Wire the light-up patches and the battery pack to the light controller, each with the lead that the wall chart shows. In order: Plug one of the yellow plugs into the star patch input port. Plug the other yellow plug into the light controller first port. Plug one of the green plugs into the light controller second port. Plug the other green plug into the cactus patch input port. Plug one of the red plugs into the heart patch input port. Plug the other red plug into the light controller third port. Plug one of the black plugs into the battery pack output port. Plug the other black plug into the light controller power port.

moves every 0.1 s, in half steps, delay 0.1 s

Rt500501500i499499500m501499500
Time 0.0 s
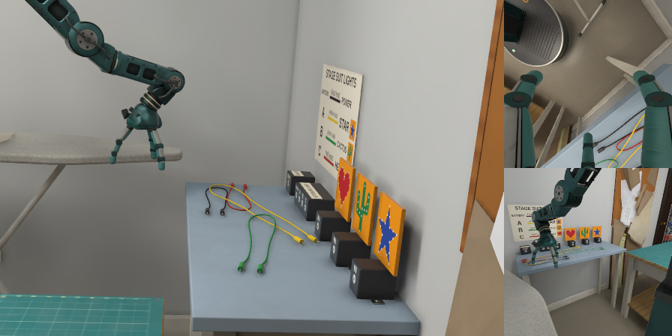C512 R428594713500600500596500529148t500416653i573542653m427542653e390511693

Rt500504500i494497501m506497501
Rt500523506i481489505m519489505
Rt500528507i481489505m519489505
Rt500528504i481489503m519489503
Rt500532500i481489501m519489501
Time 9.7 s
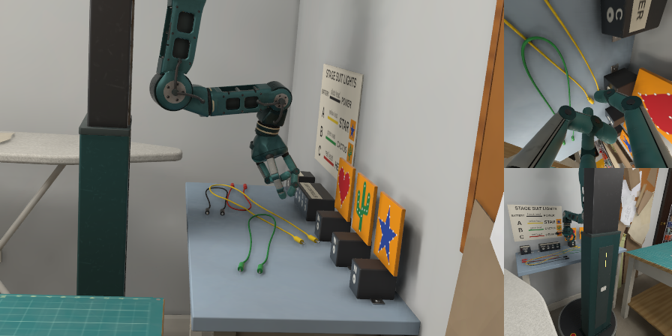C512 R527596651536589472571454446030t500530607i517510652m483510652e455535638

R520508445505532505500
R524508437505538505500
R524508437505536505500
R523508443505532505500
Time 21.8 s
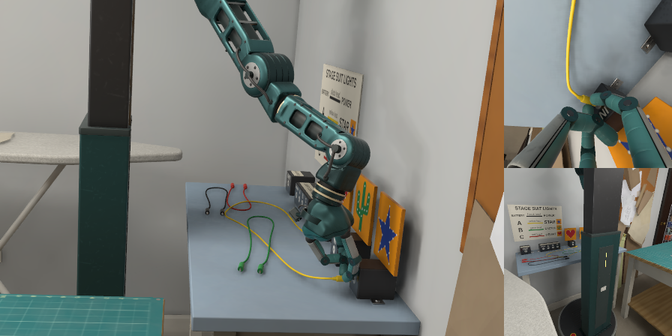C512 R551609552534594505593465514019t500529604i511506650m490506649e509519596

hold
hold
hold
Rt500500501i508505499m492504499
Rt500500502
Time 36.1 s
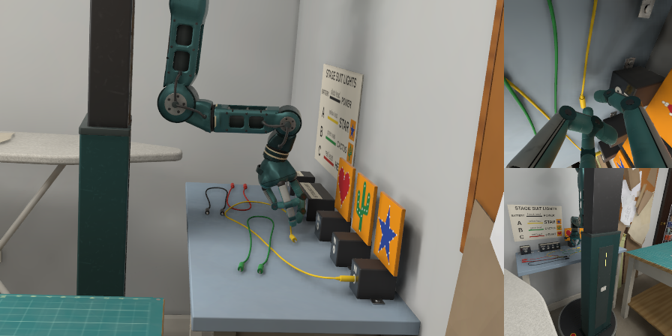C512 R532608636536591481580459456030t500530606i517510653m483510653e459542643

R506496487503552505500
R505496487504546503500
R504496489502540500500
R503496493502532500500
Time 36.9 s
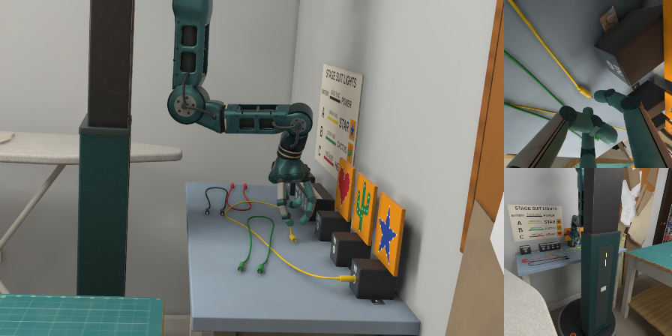C512 R533607631517593468543464417030t500530606i517510653m483510653e465543643

hold
hold
hold
hold
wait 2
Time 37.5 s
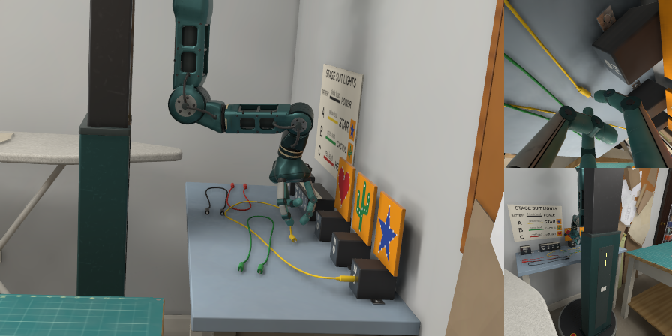C512 R533606631516593468542464416030t500530606i517510653m483510653e466543643

hold
R498502500500504500500
R498504502500508500500
R500508502500514500500
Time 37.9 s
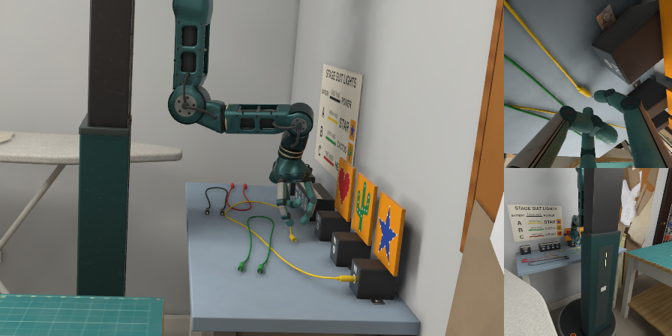C512 R533607631516593468540464415030t500530606i517510653m483510653e466543643

R499512504500518500500
R499516504500520500500
R499518504500522500500
R499518504500522500500
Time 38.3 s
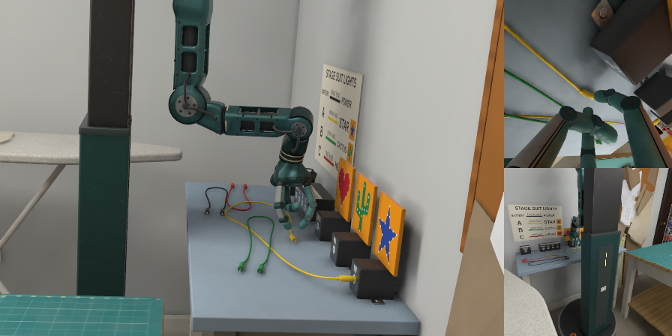C512 R533610632511593466528464411030t500530606i517510653m483510653e466543643

R500518502500518500500
R500520502500510500500
R500518502500504500500
R500514500
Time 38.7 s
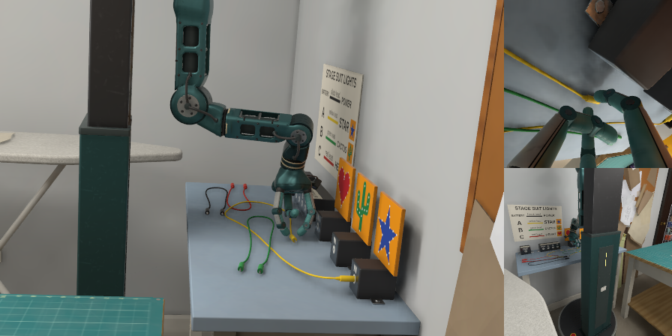C512 R532614632507593465518464408030t500530606i517510653m483510653e467543643

R500510500
hold
hold
Ri500500499
hold
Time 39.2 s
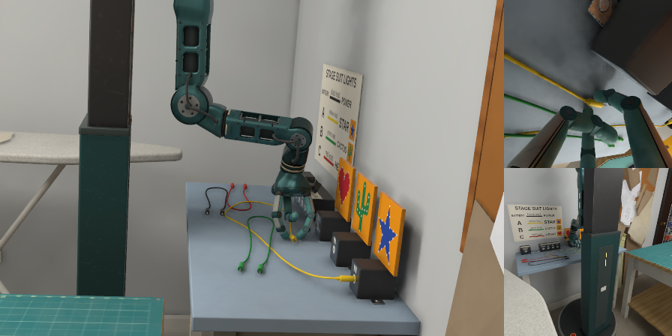C512 R532616632507593465518464408030t500530606i517510652m483510653e467543643

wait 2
Ri492495501m508495500
Ri484491491m516491491
Ri484491491m516491491
Ri484491490m516491490
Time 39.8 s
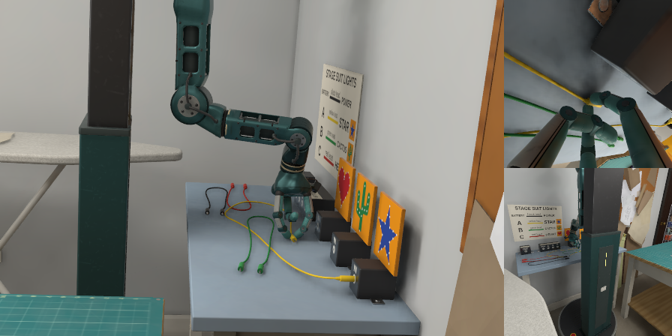C512 R532615632507593465518464408019t500530606i510506650m490506651e467543643

Ri485491489m516491489
hold
Rt500499498
hold
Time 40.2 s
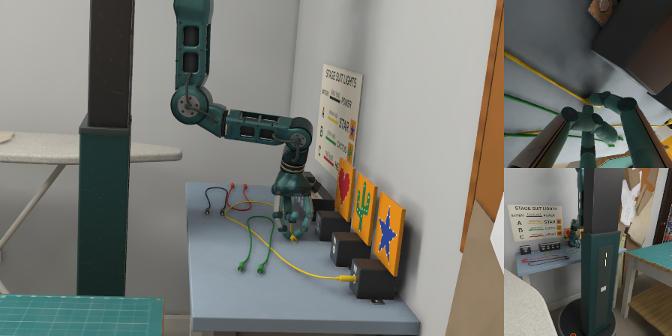C512 R532615632507593465518464408019t500530606i510506650m490506650e467543643

hold
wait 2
R500490500
R500478502
R497466516500492500500
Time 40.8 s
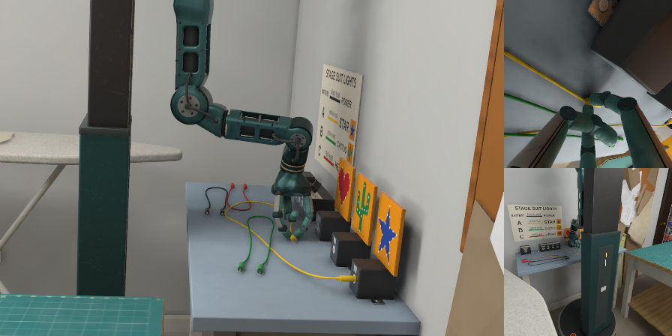C512 R532615632507593465518464408018t500529604i510506650m490506650e467543643

R492462531500480500500
R488470555500468500500
R486482573500456500500
R484492587500448500500
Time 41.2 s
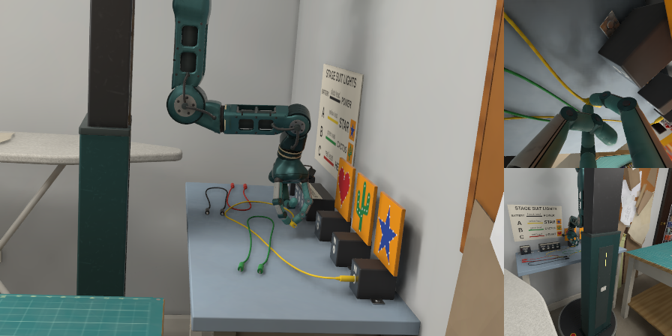C512 R531608639512593466530464412018t500529604i510506650m490506650e464543642

R481496590500446500500
R481498592502444500500
R483498592502444500500
R485498593502444502500
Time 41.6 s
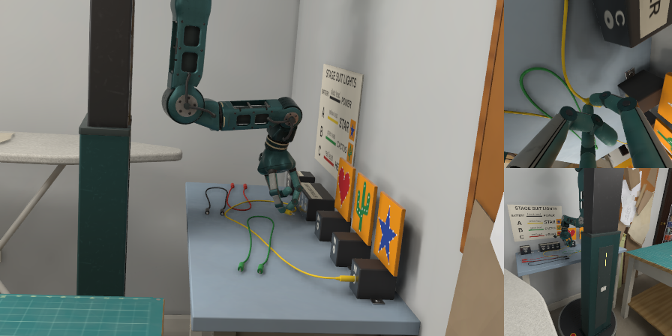C512 R527606658524593473562464431018t500529604i510506650m490506650e462543640

R485498593502444502500
R485500593502444500500
R485500591502444500500
R486498585502446502500
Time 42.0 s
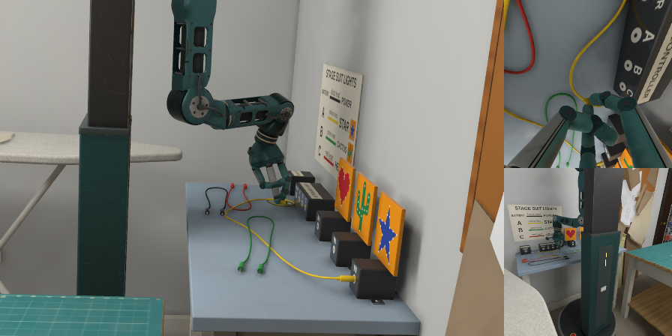C512 R524606679533593485585464462018t500529604i510506650m490506650e467543642

R489498579502450502500
R495500570500458500500
R503504560500464500500
R512508547502472500500
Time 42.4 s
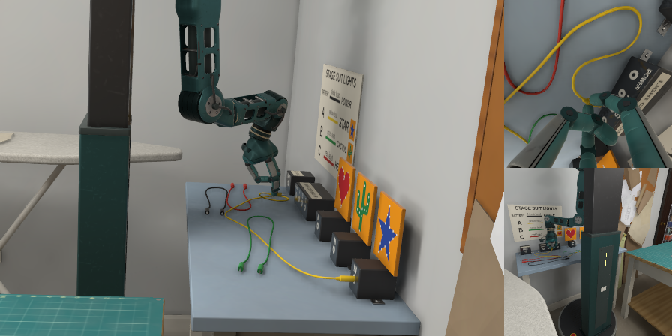C512 R521606696536593498593464495018t500529604i510506650m490506650e473543648

R518510534502482502500
R521510518500490500500
R519508508500496500500
R510504502
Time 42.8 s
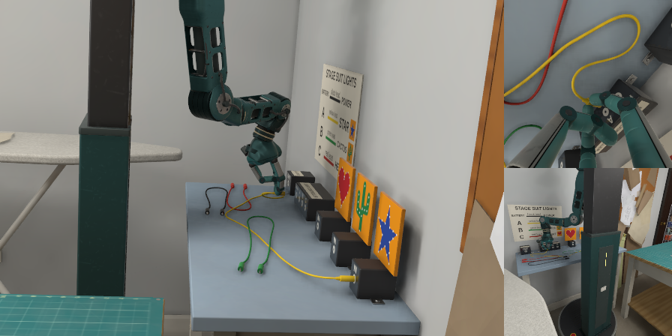C512 R525608704536593503593464510018t500529604i510506650m490506650e478542654

hold
hold
hold
hold
hold
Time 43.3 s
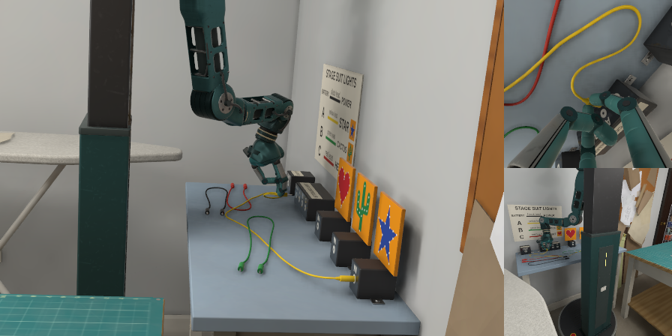C512 R526608704535593504593464510018t500529604i510506650m490506650e479541655

hold
R501502496
R502502490500498500500
R505504483
R508504477500498500500
R510504479
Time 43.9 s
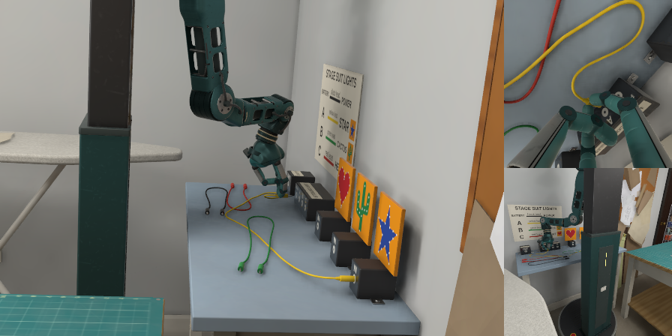C512 R526609702535593504593464511018t500529604i510506650m490506650e478541654

R509502483500498498500
R510502488
R509502494
R508500499
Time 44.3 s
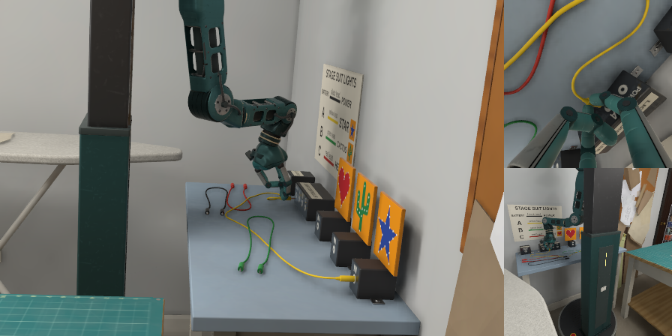C512 R529610699536593505592464512018t500529604i510506650m490506650e478542652

R506500501
hold
hold
hold
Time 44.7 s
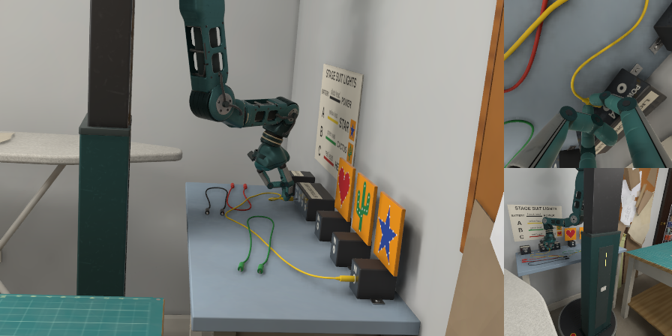C512 R530610699536593505592464512018t500529604i510506650m490506650e478542653

hold
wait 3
R502500500
R504498501
R508498499
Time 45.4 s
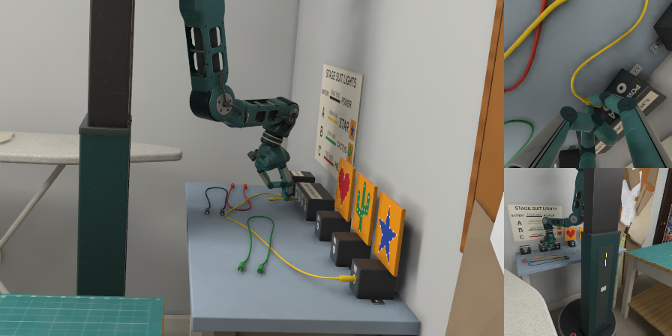C512 R530610699536593505592464512018t500529604i510506650m490506650e478542653

R512500500
R514500503
R516500503
R514498503500500500500
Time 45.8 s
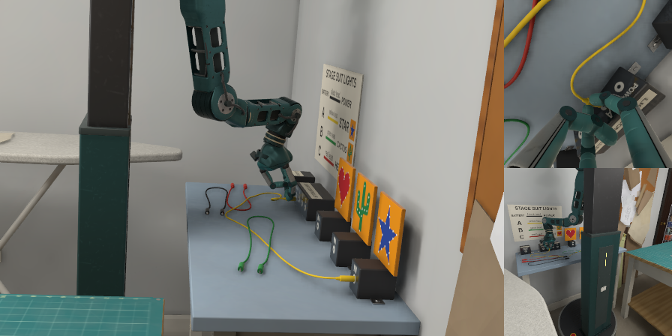C512 R532610699536593504593464512018t500529604i510506650m490506650e480541654

R512498502
R506500501
R502500500
R500498500
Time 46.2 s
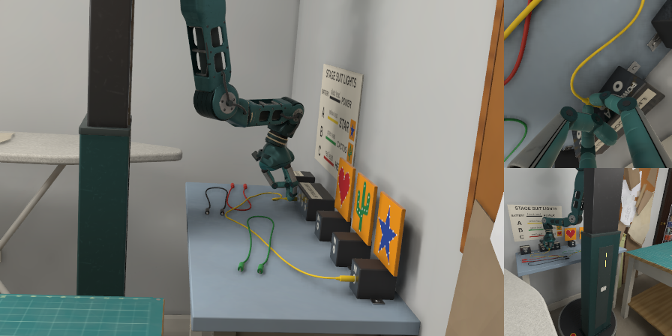C512 R533610699535593504593465512018t500529604i510506650m490506650e481541654

hold
hold
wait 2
Rt500500501i508504499m492504499
Rt500501502
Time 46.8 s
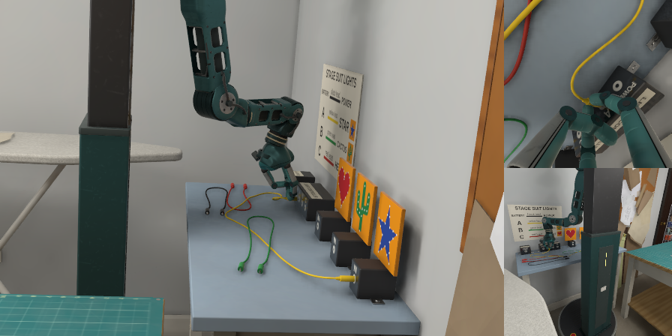C512 R533609699536593504593464512018t500529604i510506650m490506650e481541654

Ri508504499m492504499
Ri506503501m494503501
Rt500499498i501500503m499500503
Ri497498503m502499503
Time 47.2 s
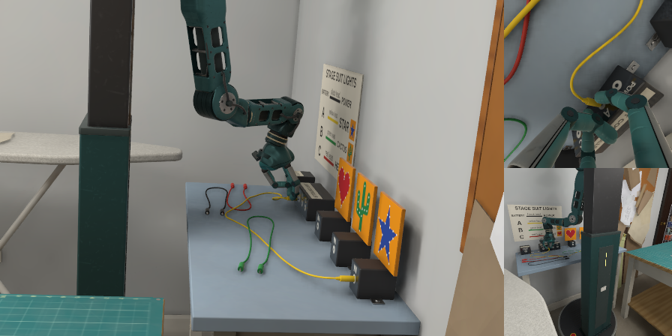C512 R533609699536593504593464512032t500530606i519511649m482511649e481541654

Ri497498502
Ri498499501
Ri499499501m501499501
Rt500501501
hold
Rt500501502
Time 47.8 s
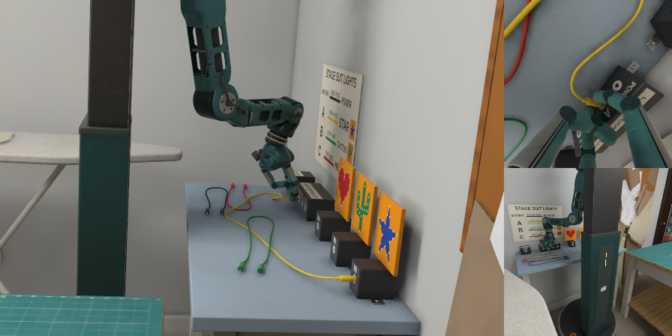C512 R533609699536593504593464512027t500529605i516509652m484509653e481541654

R498500500
R492502501t500500501
R486502499500502498500
R484502499
R484502499500502498500
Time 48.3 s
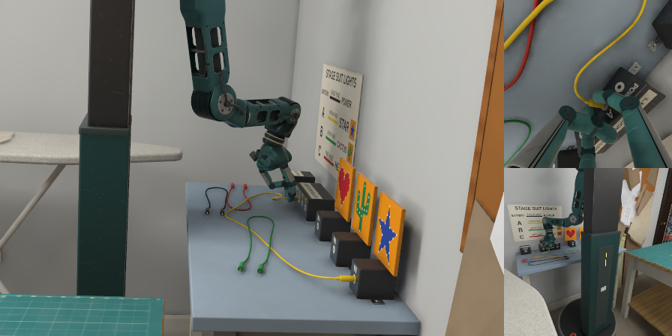C512 R531610699536593504592463511027t500530606i515509652m484509653e479541653

hold
R496502499
hold
hold
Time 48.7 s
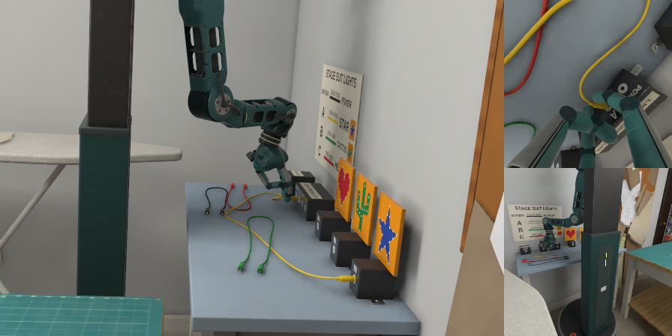C512 R529610699537593504592463510027t500530607i515509652m484509653e478542652

hold
Ri486492493m515491493
Ri484491491m516491491
Ri484491490m516491490
R500500500i485491489m515491489
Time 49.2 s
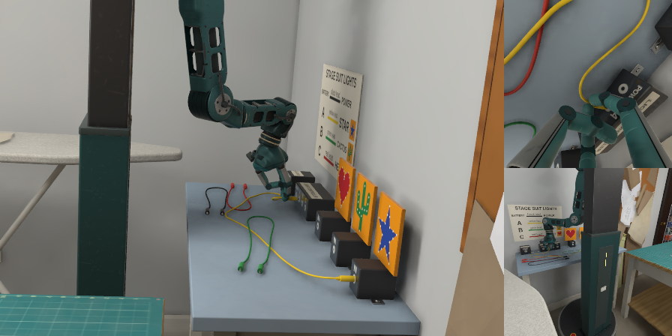C512 R529610699537593504592463510017t500530607i509505650m491505650e478542652

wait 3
Rt500500498
hold
hold
R506500501
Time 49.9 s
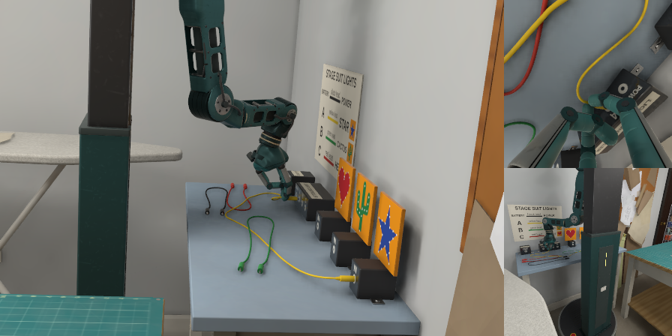C512 R529610699537593504592463510016t500530605i508505649m492505649e478542652

R514500501
R520498502
R526498505
R529498505
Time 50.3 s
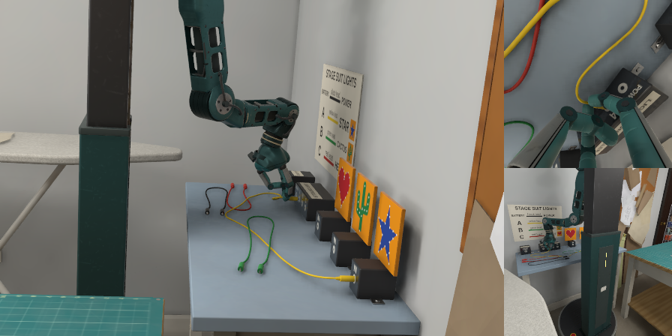C512 R530610699536593504593464511015t500530605i508505648m492504648e479542653

R533498506t500500502
R529500506
R528498505t500499499
R528498503
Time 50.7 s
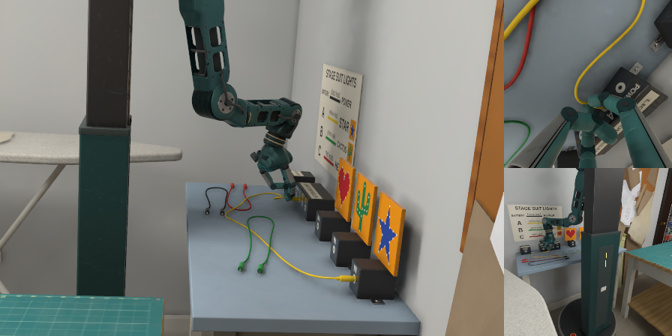C512 R532610699535593504593464511015t500530606i508504648m493504648e480541654

hold
hold
hold
R522498504
R514498503
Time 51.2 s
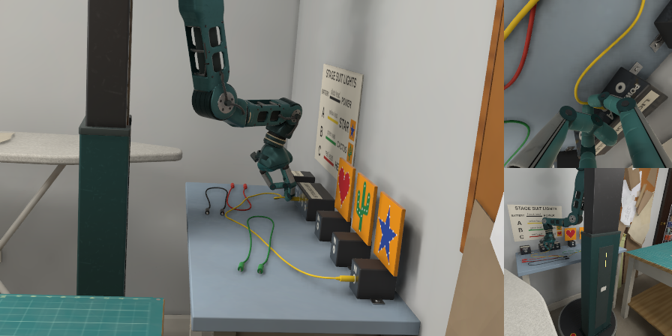C512 R532610699535593504593464511014t500529604i508505648m493504648e481541654

R508498501
R500498502
R498498502t500501502
R496498499t500500499
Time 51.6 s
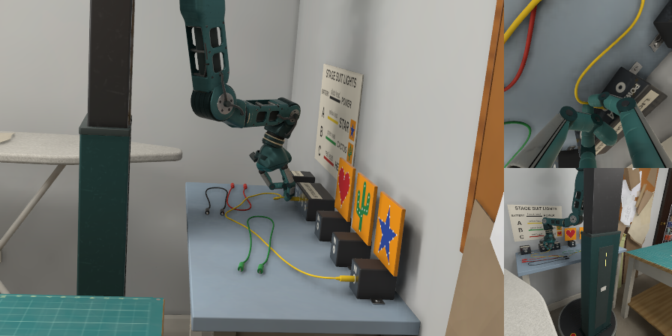C512 R531610699537593504592463511014t500528604i508505649m493504648e479541653

hold
hold
hold
Rt500500501i502501498m497502499
Ri508504499m492504499
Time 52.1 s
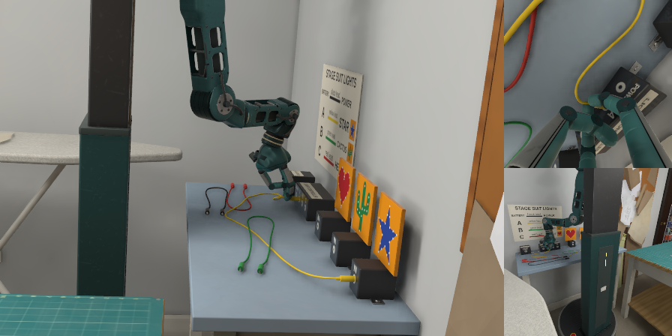C512 R531610699537593504592463510015t500528603i508505649m492504649e479542653

Rt500501502
Rt500501502i509505500m491505500
Ri505503503m493504504
Ri502501504m497502504
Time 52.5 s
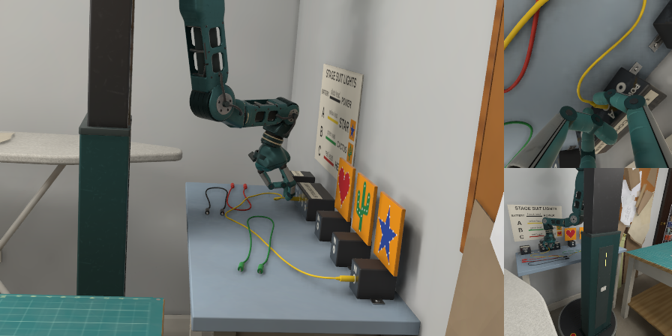C512 R531610699537593504592463510028t500529606i517510648m484509648e479542653

Rt500500498i499499503m501500503
Rt500499498i499499502m502499502
hold
hold
R498490500500500502500
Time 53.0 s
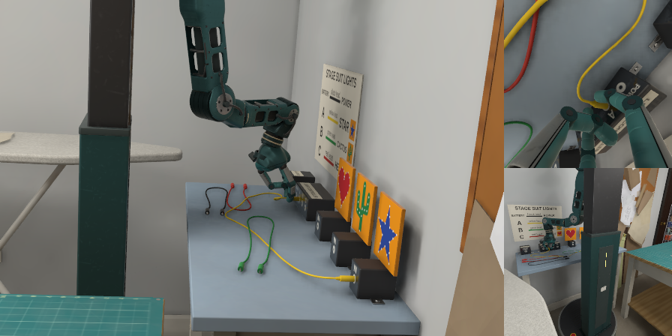C512 R531610699537593504592463510030t500529604i518510652m482510652e479542653

R494478497499502504500t500501501
R491470482499510504500
R487468463501518506500t500501502
R483476438501530504500
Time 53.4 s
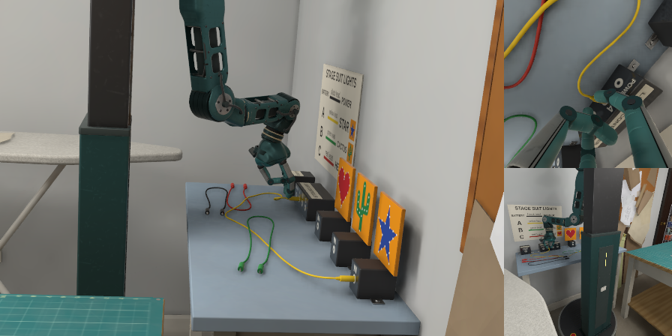C512 R530606697535594503593465508030t500529605i518510652m483510652e478542652

R483490417500540500500
R483500405498548498500
R486504402498550498500
R486506400498552498500
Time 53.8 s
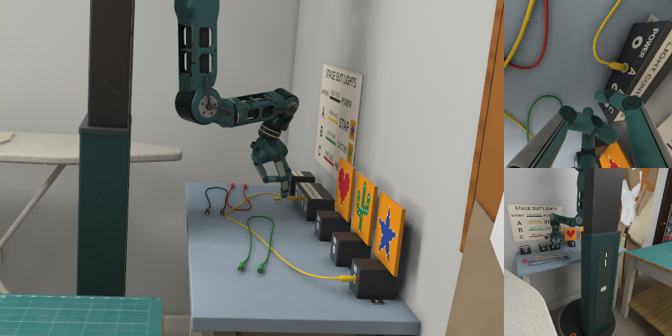C512 R526603681533594494592466482030t500530606i518510652m483510652e469543643

R486506398497552495500
R485506395496550497500
R485504395498550498500
R485504394498550498500
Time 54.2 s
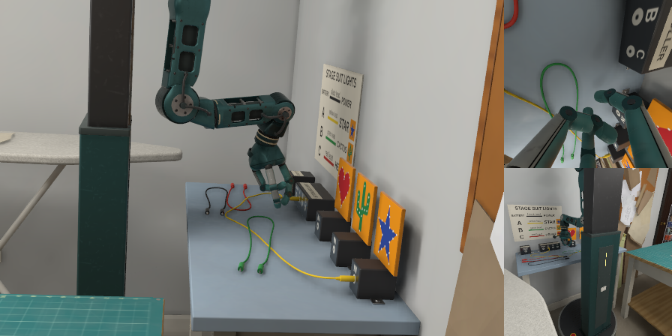C512 R523604658530593481578464449030t500530607i518510652m483510652e457542639

R488502392496548497500
R488500390496546499500
R488498388496546499500
R489496386498544500500
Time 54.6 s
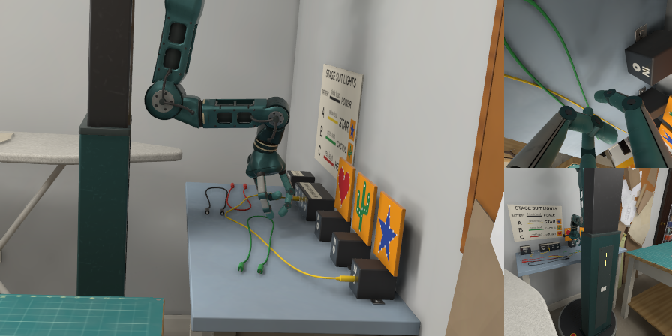C512 R520605635522593471555464425030t500530606i518510652m483510652e451541644

R489496386498542500500
R489494384498542502500
R489494382500542502500
R489492386500538502500
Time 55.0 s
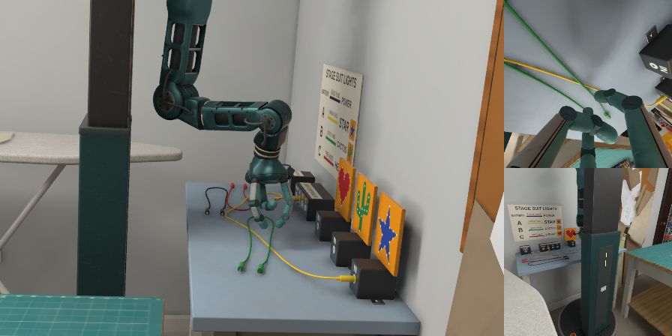C512 R517604610512593465528464411030t500530606i518510652m483510652e459542648

R489494394498534502500
R491496407498530502500
R492500421500526500500
R495508438500522500500
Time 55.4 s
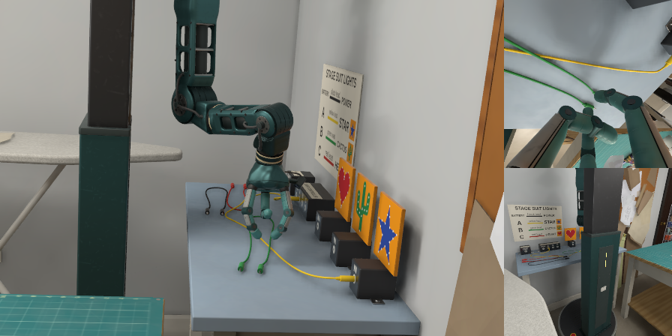C512 R514603588502593464504464407030t500530606i518510652m483510652e470543641

R496514455500516500500
R497516473500510502500
R498516487
R501510496498502500500
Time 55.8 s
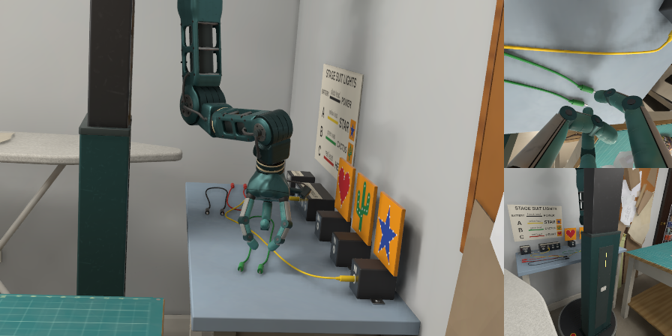C512 R513605577497594465492465407030t500530606i518510652m483510652e474542634

hold
R500500500
hold
hold
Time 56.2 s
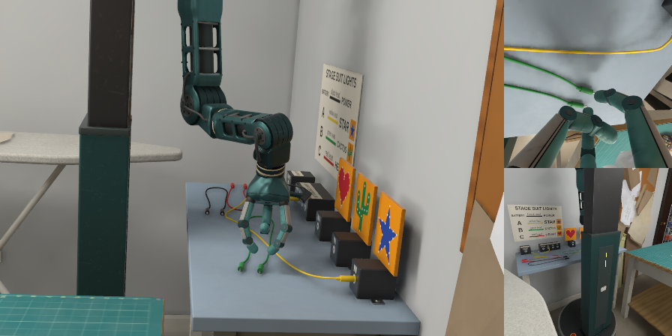C512 R513607577497593464491464407030t500530607i518510652m483510652e474542634

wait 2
R500506502
R499514504
R499524506
R499530504
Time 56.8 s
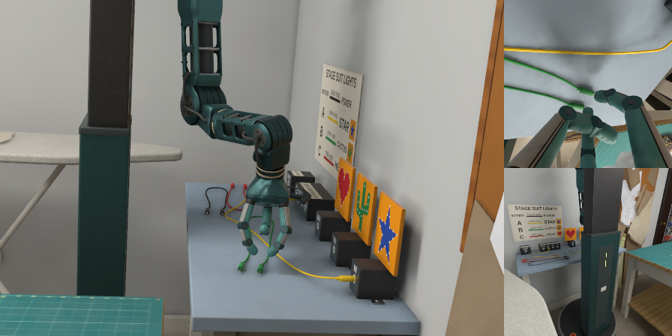C512 R513608577497593464491464407030t500530606i518510652m483510652e474542634

R499530504
R502524502
R502516500
R500510500
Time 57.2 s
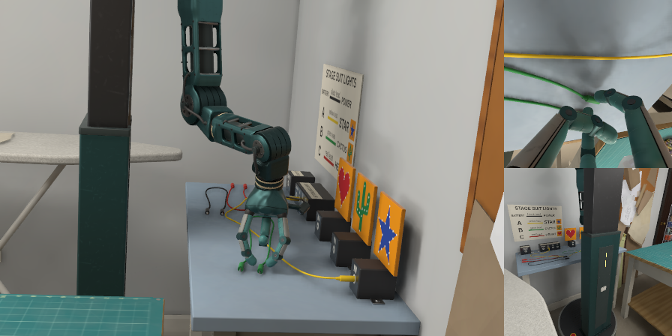C512 R513614578497593464491464407030t500530606i518510652m483510652e474542634

hold
hold
R500500500
hold
